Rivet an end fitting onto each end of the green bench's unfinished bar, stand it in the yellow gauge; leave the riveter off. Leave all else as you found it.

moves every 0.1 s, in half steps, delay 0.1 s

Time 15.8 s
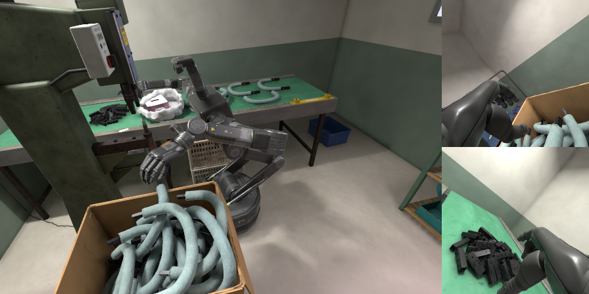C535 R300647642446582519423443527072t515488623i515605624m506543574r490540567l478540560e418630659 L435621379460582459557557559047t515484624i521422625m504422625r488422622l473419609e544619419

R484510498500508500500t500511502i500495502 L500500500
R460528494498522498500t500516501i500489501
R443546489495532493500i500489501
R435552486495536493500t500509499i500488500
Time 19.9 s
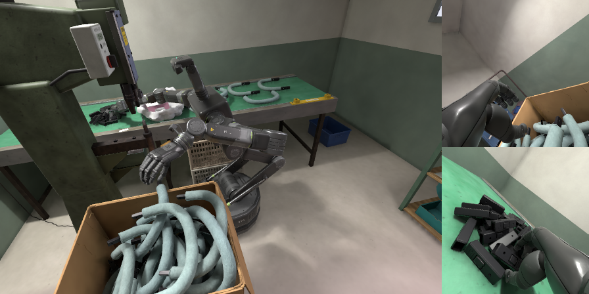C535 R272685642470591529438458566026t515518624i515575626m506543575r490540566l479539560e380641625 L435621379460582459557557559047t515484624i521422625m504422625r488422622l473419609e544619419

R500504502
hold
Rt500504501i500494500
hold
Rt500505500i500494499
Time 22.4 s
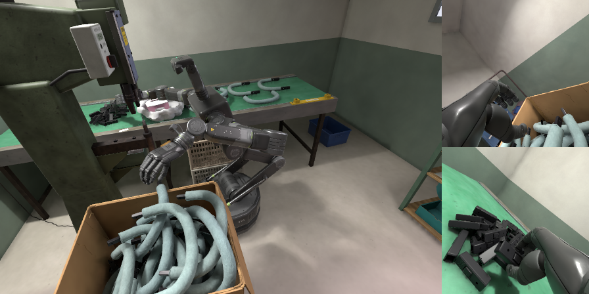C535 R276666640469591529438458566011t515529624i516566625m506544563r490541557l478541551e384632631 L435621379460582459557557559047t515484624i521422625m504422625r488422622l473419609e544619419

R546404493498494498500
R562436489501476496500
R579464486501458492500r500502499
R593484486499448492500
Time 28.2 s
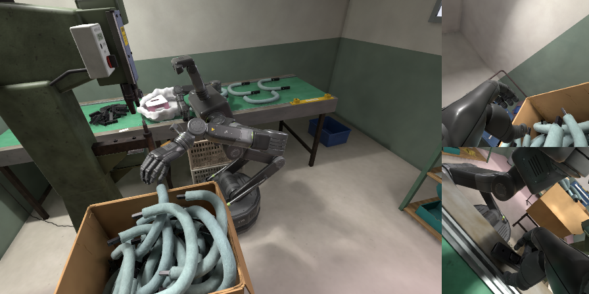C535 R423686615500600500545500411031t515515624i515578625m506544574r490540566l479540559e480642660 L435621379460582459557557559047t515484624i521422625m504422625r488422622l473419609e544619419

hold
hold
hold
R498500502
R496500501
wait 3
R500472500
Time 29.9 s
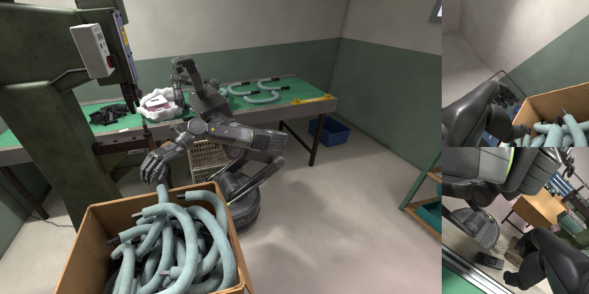C535 R415658616502600496513496401030t515516624i515578625m506544574r490540566l479540559e474637662 L435621379460582459557557559047t515484624i521422625m504422625r488422622l473419609e544619419

R420462504493556495500t500510499i500491499m500500498r500500498l500500499
R412476507493556495500t500501500i500499500m499500500r499500500l500499501
R406484508492556497500t500508499i500493499m500500499r500500499l500500499
R401488509492558497500t500497501i500503501m500500501r500500501l500500501
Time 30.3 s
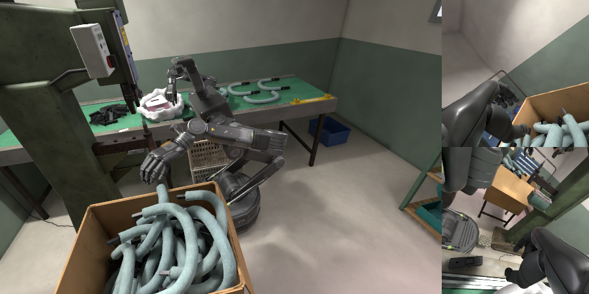C535 R400652616504599490479491403022t515521624i515573625m506544574r490540565l479539559e468632663 L435621379460582459557557559047t515484624i521422625m504422625r488422622l473419609e544619419

R404488507492556497500t500497500
R404490507492556497500e465486505
R402490507494558497500e463486504
R402490507494558497500t500499500
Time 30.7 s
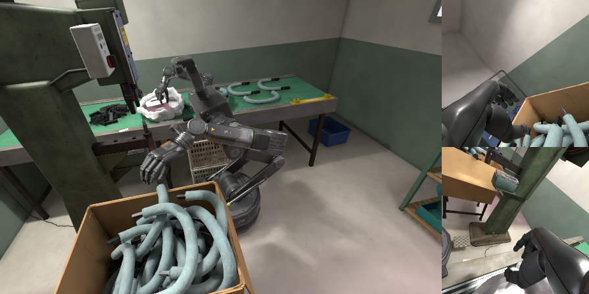C535 R378650618501599483438488422025t515519624i515575626m506544574r490540566l479539560e461628665 L435621379460582459557557559047t515484624i521422625m504422625r488422622l473419609e544619419

R404488507492556499500
R404488507492556499500
R404490507494556499500t500501500i500499500
R404494507494558499500
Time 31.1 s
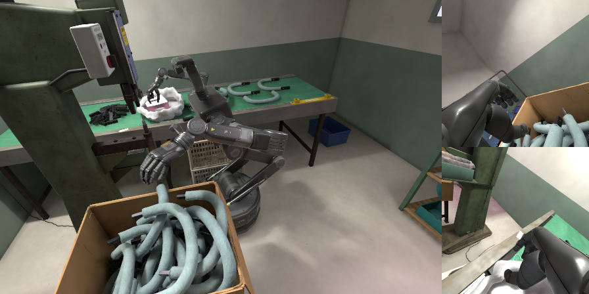C535 R361648620497598479415486448026t515518624i515575626m506544574r490540566l479539560e451624665 L435621379460582459557557559047t515484624i521422625m504422625r488422622l473419609e544619419

R403500509494558499500
R405508510493556503500
R403514511495556505500e440504495
R405518512495556507500e436514492
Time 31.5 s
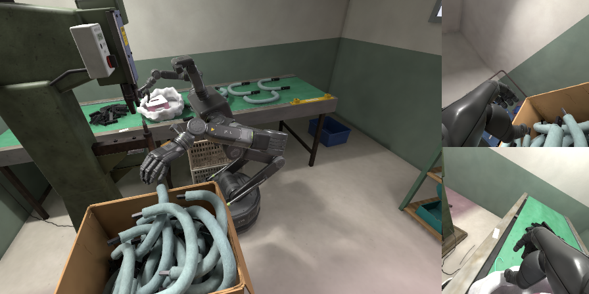C535 R341649622489597477402485486025t515519624i515574626m506544574r490540566l479539560e440622664 L435621379460582459557557559047t515484624i521422625m504422625r488422622l473419609e544619419

R403522511495558509500e429524489
R403526511495558509500
R403522511497558508500
R405522512497556508500
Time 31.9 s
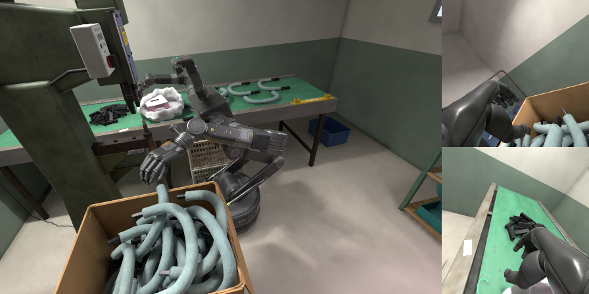C535 R318654625475595481407481531025t515519624i515574626m506544574r490540566l479539560e423628661 L435621379460582459557557559047t515484624i521422625m504422625r488422622l473419609e544619419

R405522510495556507500
R405522510495558507500
R405524510497558508500
R403530509497556508500
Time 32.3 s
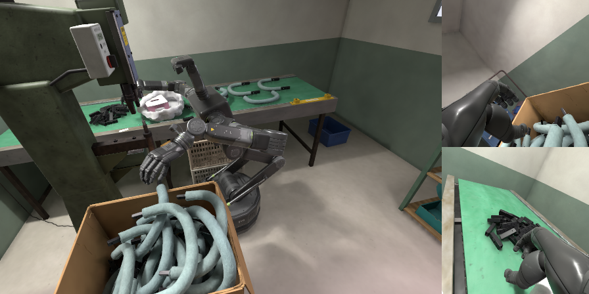C535 R298659627465593489427480565025t515519624i515574626m506544574r490540566l479539560e403640650 L435621379460582459557557559047t515484624i521422625m504422625r488422622l473419609e544619419

R403542509497556508500
R406558506497554508500e409532397
R412566505497550508500e417522392
R445544502499532506500
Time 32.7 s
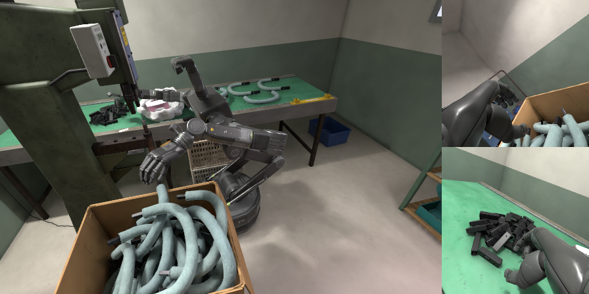C535 R278670630459591500456480588024t515519624i515574626m506544574r490540566l479539560e384647630 L434621379460582459557557559047t515484624i521422625m504422625r488422622l473419609e544619419

R480516501502514502500
hold
hold
hold
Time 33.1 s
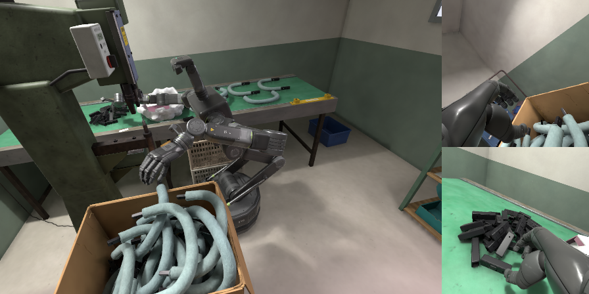C535 R276672630458591503462480590024t515519624i515574626m506544574r490540566l479539560e382647626 L435621379460582459557557559047t515484624i521422625m504422625r488422622l473419609e544619419

hold
hold
R504496501
hold
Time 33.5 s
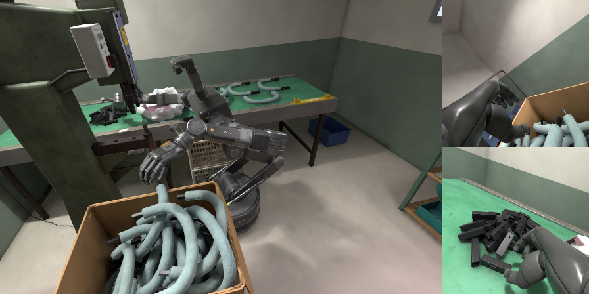C535 R276672630458591503462479590024t515519624i515574626m506544574r490540566l479539560e382648626 L435621379460582459557557559047t515484624i521422625m504422625r488422622l473419609e544619419

hold
hold
R492534501t500502500i500497500
R484564500500498500500t500503500i500496499
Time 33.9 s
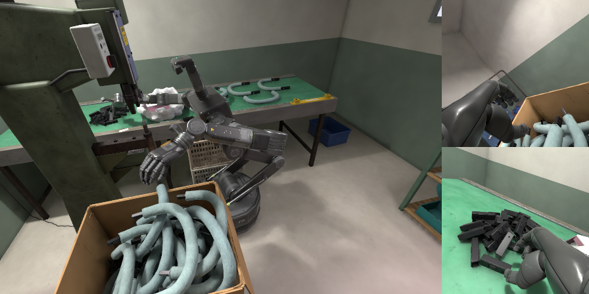C535 R276672630458591503462479590024t515519624i515574626m506544574r490540566l479539560e381648625 L435621379460582459557557559047t515484624i521422625m504422625r488422622l473419609e544619419

R484566500t501510499i501490498m500500498r500500498l500500498
R488544502t500501500i500498500m499500500r500501500l501500500
R492530501t500506499i500493499m500500499r500500499l500500499
R494524501t499496501i499505501m500500501r500500501l500500501
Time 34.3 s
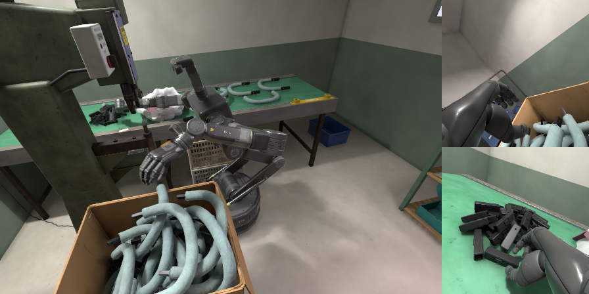C535 R272686630458591503461479590016t516525624i516568625m506543573r490540565l479539559e380652622 L435621379460582459557557559047t515484624i521422625m504422625r488422622l473419609e544619419

R496514501
Ri499505501
hold
Rt500505500i500497500
